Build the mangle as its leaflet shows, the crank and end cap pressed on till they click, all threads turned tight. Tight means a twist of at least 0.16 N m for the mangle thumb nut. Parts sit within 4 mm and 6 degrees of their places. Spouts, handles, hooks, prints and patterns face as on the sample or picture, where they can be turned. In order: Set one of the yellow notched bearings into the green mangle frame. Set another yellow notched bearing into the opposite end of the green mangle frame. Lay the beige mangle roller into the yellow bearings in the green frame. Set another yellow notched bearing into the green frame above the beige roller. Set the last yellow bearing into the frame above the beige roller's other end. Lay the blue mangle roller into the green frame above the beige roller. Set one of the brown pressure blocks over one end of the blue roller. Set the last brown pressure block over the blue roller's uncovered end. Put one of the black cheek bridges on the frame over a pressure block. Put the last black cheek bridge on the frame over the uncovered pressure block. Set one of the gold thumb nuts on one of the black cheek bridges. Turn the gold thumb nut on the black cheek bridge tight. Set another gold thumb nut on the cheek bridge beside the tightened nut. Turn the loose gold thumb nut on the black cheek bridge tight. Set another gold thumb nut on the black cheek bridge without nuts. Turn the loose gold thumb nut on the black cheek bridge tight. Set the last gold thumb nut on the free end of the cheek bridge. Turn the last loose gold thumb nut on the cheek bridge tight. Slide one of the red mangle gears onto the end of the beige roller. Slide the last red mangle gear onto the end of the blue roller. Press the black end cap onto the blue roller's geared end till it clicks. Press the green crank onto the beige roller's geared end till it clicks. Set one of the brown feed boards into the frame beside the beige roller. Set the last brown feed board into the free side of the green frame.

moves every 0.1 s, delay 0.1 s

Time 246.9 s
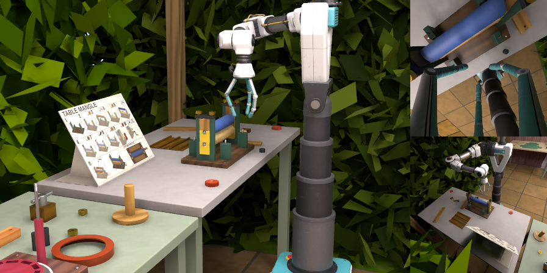C514 R535620796500600500599500511060t500463700i532518700m468518699e548539883

R481526433
R476527435e461523444
R472527437e466519443
R470527437499501501500
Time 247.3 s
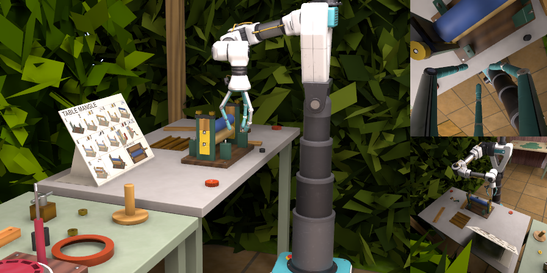C514 R528629775501600501599499510060t500463700i532518700m468518699e533547862

R469527437
R470527437
R470527437
R472527437
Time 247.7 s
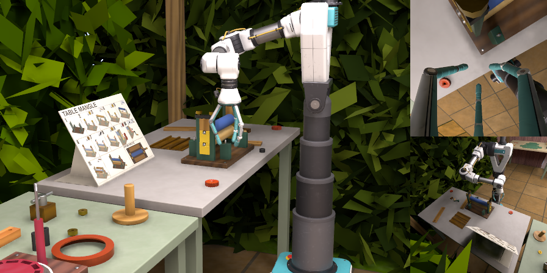C514 R518638755501600500600499509060t500463700i532518700m468518699e525554842

R472527436
R474527436500501501500
R475526436
R477525439
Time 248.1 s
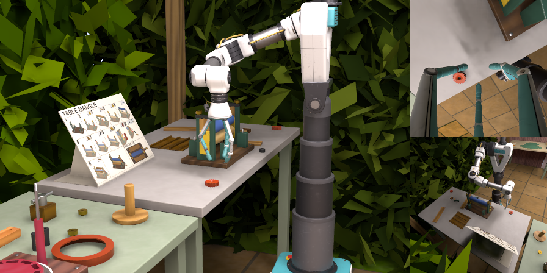C514 R509647734501600501600499509060t500463700i532518700m468518699e523559820

R481524450
R486522464
R492516479
R497509490
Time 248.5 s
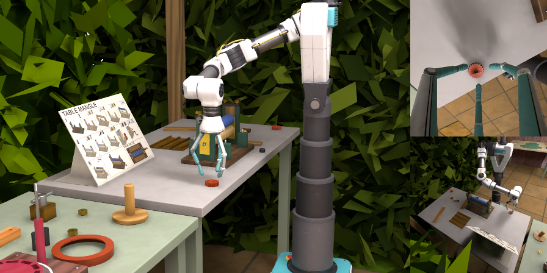C514 R504654720501600501600499508060t500463700i532518700m468518699e525563804

hold
hold
hold
hold
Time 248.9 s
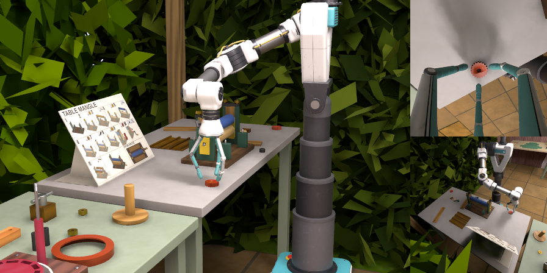C514 R504655719500600500600500508060t500463700i532518700m468518699e525563803

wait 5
R501499501
hold
hold
hold
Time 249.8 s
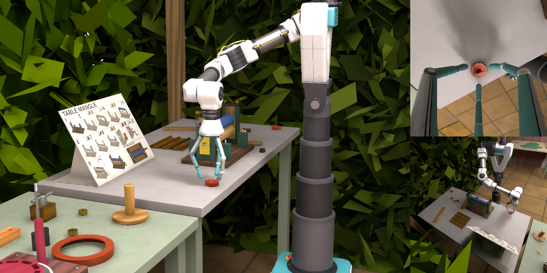C514 R504655720500600500600500508060t500463700i532518700m468518699e525563804

hold
R501506500
R501512500
R502517500
R501517500
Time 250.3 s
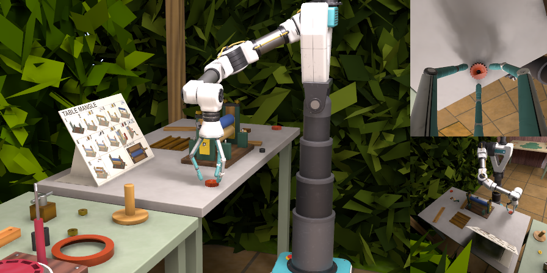C514 R504659720500600500600500508060t500463700i532518700m468518699e526565803

R501512500
hold
hold
Rt500503500i497499500m502499500
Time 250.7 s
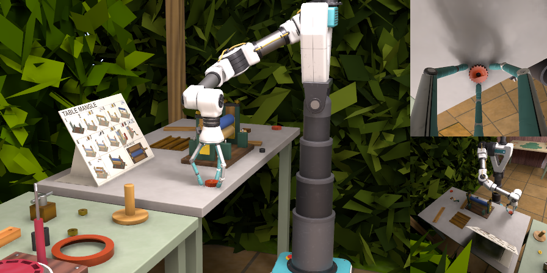C514 R504662720500600500600500508060t500464700i531518700m469518699e526566803

Rt500509500i493496500m507496500
Rt500512500i489494500m510494500
Rt500512500i490494500m510494500
Rt500505500i496497500m508495500
Rt500503499i496498499m504497499
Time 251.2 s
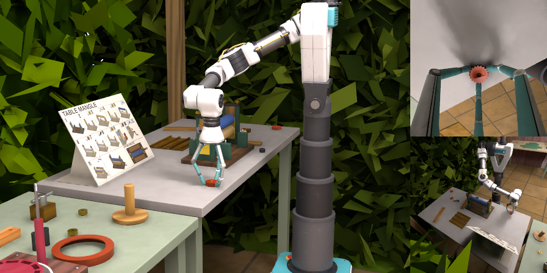C514 R504662720500600500600500508042t500474700i524514700m476514700e526566803

Rt500507498i490494497m509494497
Rt500510497i487493496m512493496
Rt500510497
Rm512493496
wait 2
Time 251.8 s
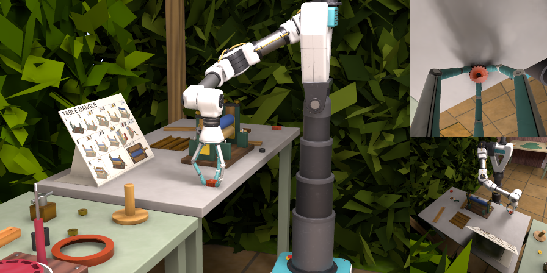C514 R504662720500600500600500508041t500474699i523514699m476514699e526566803

R501493500
R502485502499500500500
R506472511497499501500
R510464523494498503500
R516460540490496505500
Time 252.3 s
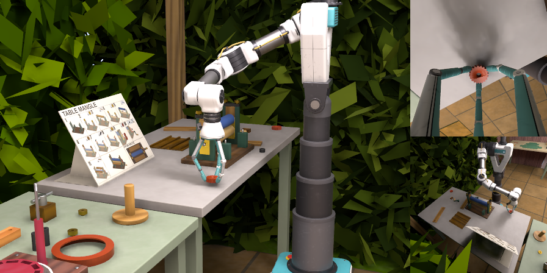C514 R505655722499600498600501509041t500474699i523514700m476514699e525564810

R522461553488495506500
R526462561486494506500
R529462563485493507500
R529463563485493507500
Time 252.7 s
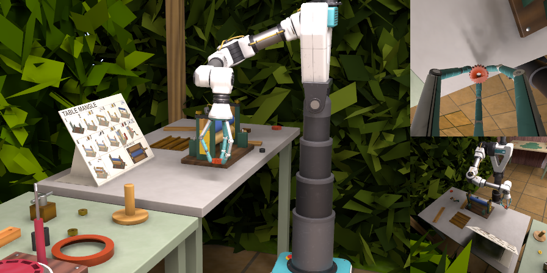C514 R511643740492598482598511514041t500474699i523514700m476514699e527559840

R529464563486493508500
R529465562486493508500
R528465562486493508500e565479592
R528465562486493508500e577476589
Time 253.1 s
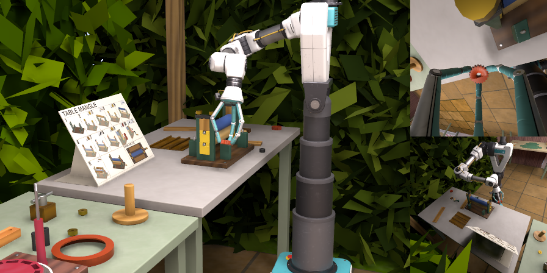C514 R520631760485593465595523519041t500474699i523514700m476514699e543554872

R528465562486493509500e590473583
R529468562486494509500e604473576
R530472562485494510500e619473566
R531481559485494510500e624475551
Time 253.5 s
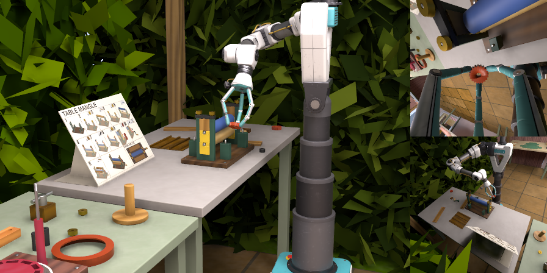C514 R528620780479584449591536521041t500474699i523514700m476514699e574545898

R531488555485494511500
R529496549486495511500
R527504543488496511500
R524510537489496510500
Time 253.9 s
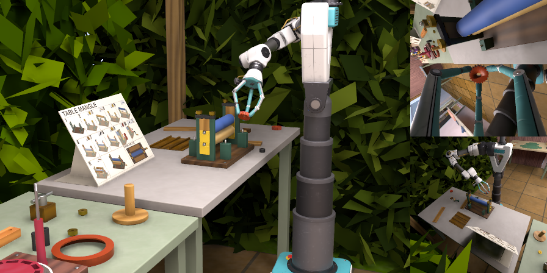C514 R538617796474571435585549520041t500474699i523514700m476514699e611539908

R523513534490496510500
R521515534490497510500
R519517536490497510500
R517518537490497510500
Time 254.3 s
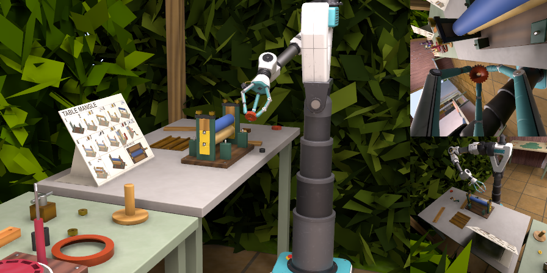C514 R545621807470560426579559517041t500474699i523514700m476514699e630535907

R514519543489497511500
R511520553487497514500
R506520564485497516500
R500518570484498517500
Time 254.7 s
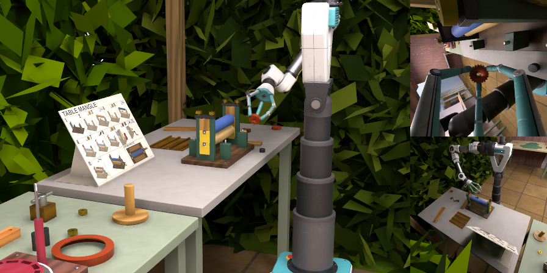C514 R549627823467545417570571510041t500474699i523514700m476514699e635533906

R494516573485498516500
R490515573486498516500
R489514572486498515500
R489514571486499515500
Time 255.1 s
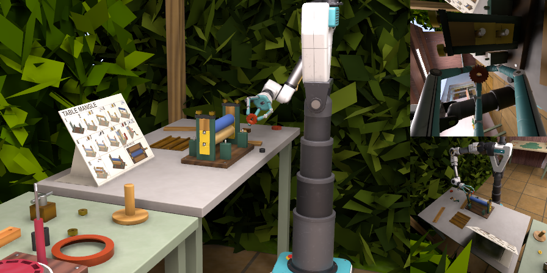C514 R546631847463523410556583499041t500474699i523514700m476514699e629543906

R489513566487499514500t500508498i487493496m512491496
R490511558489500512500
R491508541491500510500
R490505520493500507500
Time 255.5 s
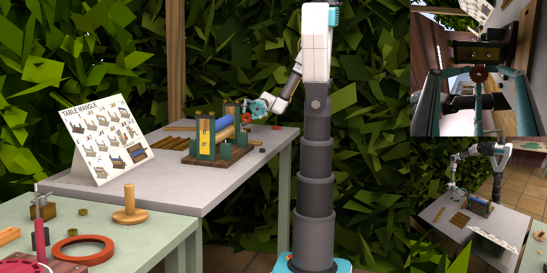C514 R542635868461505408544589487041t500474699i522514699m476514699e618558903

R491503504
R493500496
hold
Ri489493496m512493496
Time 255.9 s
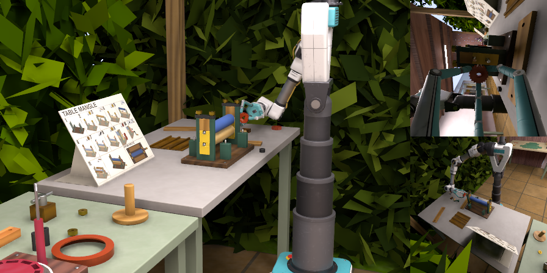C514 R539635869461500408541590483041t500474699i522514699m476514699e614563901

hold
R501499498
hold
hold
hold
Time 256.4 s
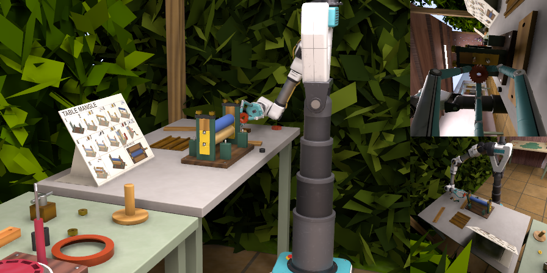C514 R539635869461501408541590483041t500474699i523514699m476514699e614563901

hold
R501498497
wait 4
R500498498e491500501
Re487496502
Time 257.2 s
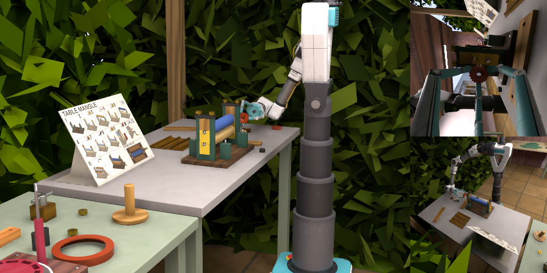C514 R540635868461501408541590483041t500474699i523514699m476514699e614563901

R500498498500500501500e482493503
Re482493503
Re481493503
Re482493502
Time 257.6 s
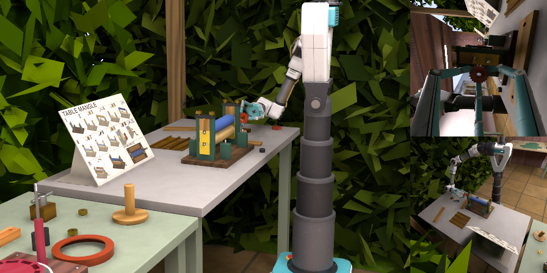C514 R539635868461500408540590483041t500474699i523514699m476514699e609559902

Re481493502
Re480493501
Re479494501
Re478494500
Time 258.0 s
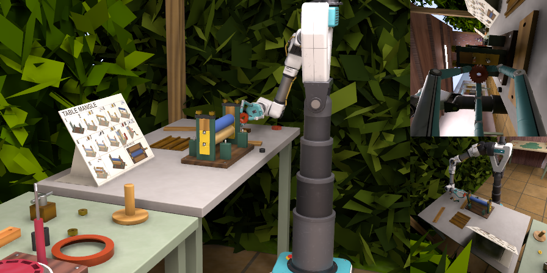C514 R539635868461500408540590483041t500474699i523514699m476514699e603556903

Re478495499
R501498499
hold
hold
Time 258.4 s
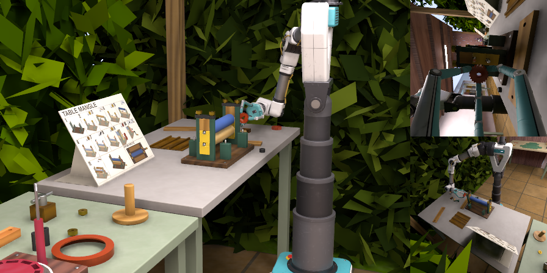C514 R539635868461500408540590483041t500474699i523514699m476514699e599553903

hold
hold
R500505498
R501512498
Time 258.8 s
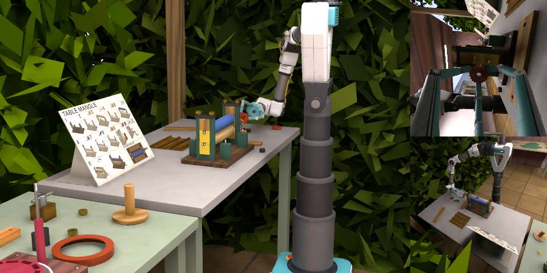C514 R539636868461500408540590483041t500474699i523514699m476514699e598554903

R501520498e496529489
R501523499e498534486
R501518499e501530488
R501510499e501521491
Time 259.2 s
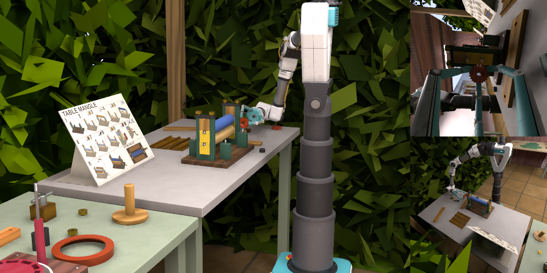C514 R540643868462500408540590483041t500474699i523514699m476514699e597562900

Re502512495
R501500498
hold
Rm513493497
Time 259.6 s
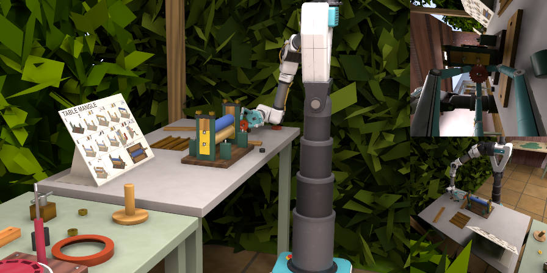C514 R540644869461500408540590483041t500474699i523514699m476514699e598564899

hold
hold
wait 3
R495498495
R489497491e499507497
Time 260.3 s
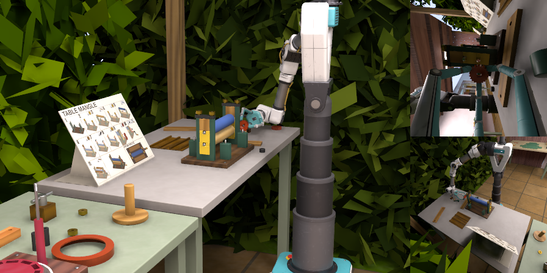C514 R540644869461500408540590483041t500474699i523514699m476514699e598564899

R480496485e500509497
R476496481e503510496
R478496479m513491496e503509497
R484497480500500500500e501507497
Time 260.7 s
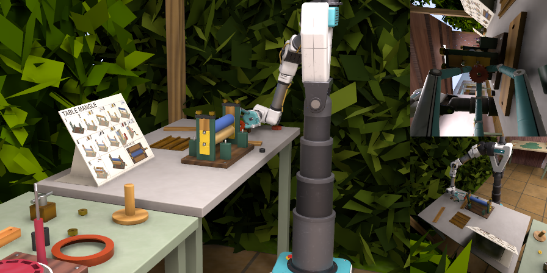C514 R533643864462500408540590483041t500474699i523514699m476514699e599565899

R490497484e500504498
R495498487
R496498489
R497499490
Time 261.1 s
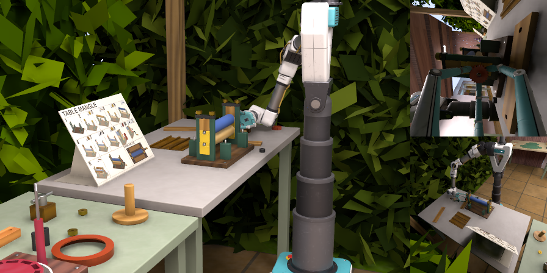C514 R530643859461500408540590483041t500474699i523514699m476514699e600565899

hold
hold
hold
R501498498
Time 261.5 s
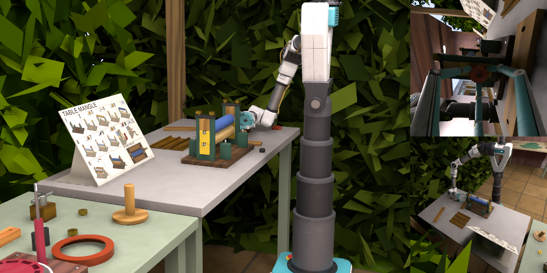C514 R529643857461500408540590483041t500474699i523514699m476514699e600565899

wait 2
R499498495
R498498491
R496498488
R496498487
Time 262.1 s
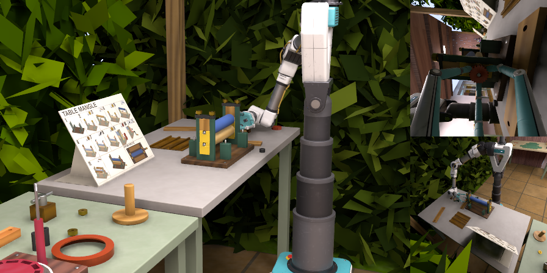C514 R528643855461500408540590483041t500474699i523514699m476514699e600565899

hold
hold
hold
hold
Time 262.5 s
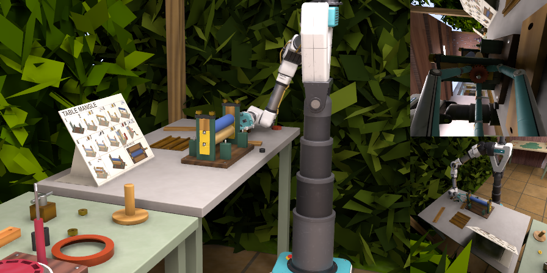C514 R527643854461500408540590483041t500474699i523514699m476514699e600565899

Rt500506498i492495498m509494497
Rt500502499i497498499m503498499
Rt500499500i501500500m499500500
Rt500499500i501501500m499501500
Rt500498500i501501500m498501500
Rt500498500i502501500m498501500
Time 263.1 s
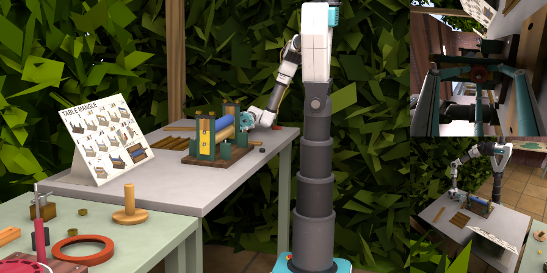C514 R527643854461500408540590483045t500472699i525515699m475516699e600565899

Rt500497500i503501500m497501500
Ri502501500m499500500
Rt500497500
hold
Rm499500500
Ri501500500
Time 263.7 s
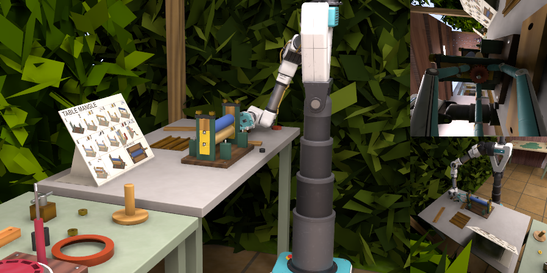C514 R527643854461500408540590483052t500468699i528516699m472516699e600565899

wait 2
R503499504
R506498510t500496500i503502500m497502500
R512498522503499499500i504502500
R518496531507499498500
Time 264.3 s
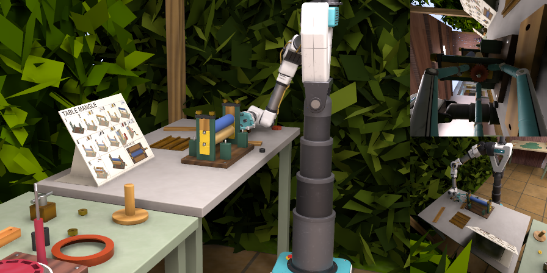C514 R529643857462500408540590484057t500465699i530517699m470517699e600565899

R524493538513498497500
R527491538518498496500e522464516
R529490538521497495500
R529491537523497494500
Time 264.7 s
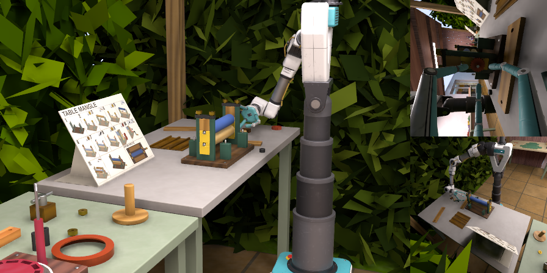C514 R537642870464518409544590500059t500464699i532518699m469518699e607555904

R529492538523497494500
R529494538523496494500
R529495539523496494500
R529497540523496494500
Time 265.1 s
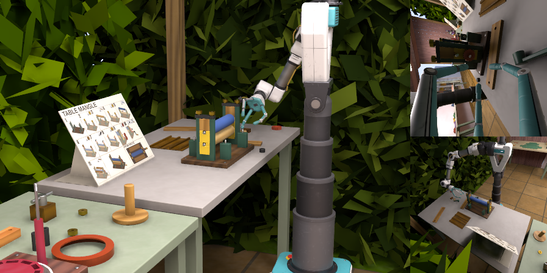C514 R546643883469543415549583525059t500464699i532518699m469518699e617543907

R530499540523496494500
R530502541523495495500
R530504541523495495500
R529506541523495495500
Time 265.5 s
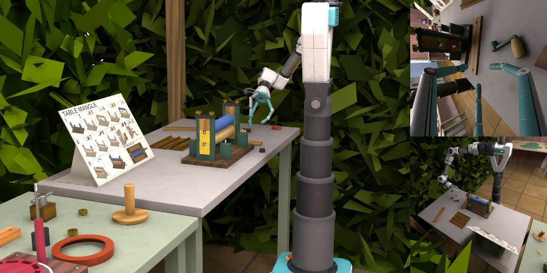C514 R556645898476565428552571547059t500464699i532518699m469518699e626535907

R530506540523495494500
R529506538523495495500
R528505535523495495500
R527505533523495495500
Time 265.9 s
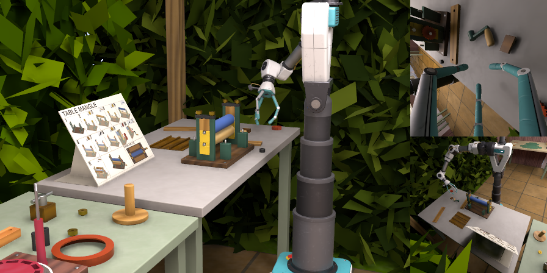C514 R566649912484583446552553566059t500464699i532518699m469518699e633531907

R527504531523495495500
R526503529523494495500
R526502527523494494500
R526502526523494494500
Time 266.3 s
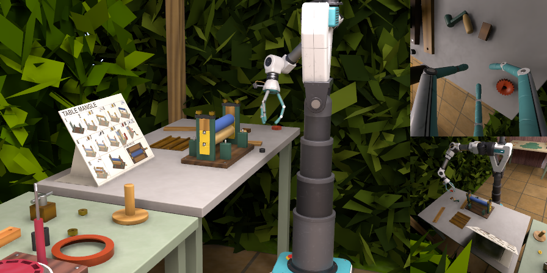C514 R575651924491595469550531581059t500464699i532518699m469518699e640528905

R525502525523495494500
R524503523522495494500
R519505519519496495500
R515507513514496496500
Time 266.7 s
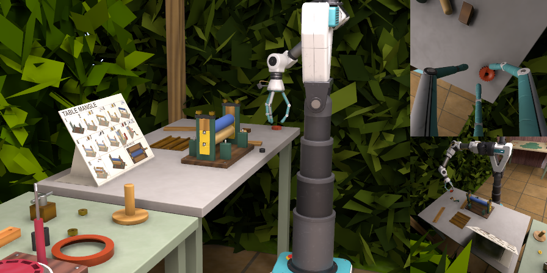C514 R583653934498600493547507588059t500464699i532518699m469518699e646525903

R508507507
R504505503504499499500
hold
hold
